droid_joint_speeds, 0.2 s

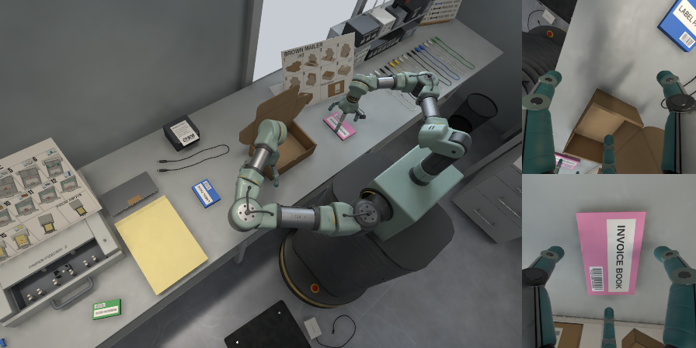R joints 87 51 -93 110 -126 103 150, 463 -260 42, 0 0 -100, 54 84 0, 140, tips 0 -78 147, 68 39 146, -67 39 147. L joints 97 59 -82 119 -124 124 77, 415 292 164, 0 0 -100, 50 87 0, 142, tips 0 82 147, 70 -41 147, -70 -41 147. Torso joints 295. Base. Camera 37 757 1190, 31 -38 -87, -61 -78 12

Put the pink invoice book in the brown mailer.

[-0.08, -0.02, -0.01, -0.01, -0.04, -0.07, 0.03, 0.02, 0.000, 0.000, 0.000, 0.000, 0.000, 0.000, 0.000, 0.000, 0.000, 0.00, 0.00, 0.00, 0.00, 0.00, 0.00, 0.00, 0.00, 0.000, 0.000, 0.000, 0.000, 0.000, 0.000, 0.000, 0.000, 0.000, 0.000, 0.000, 0.000, 0.00]
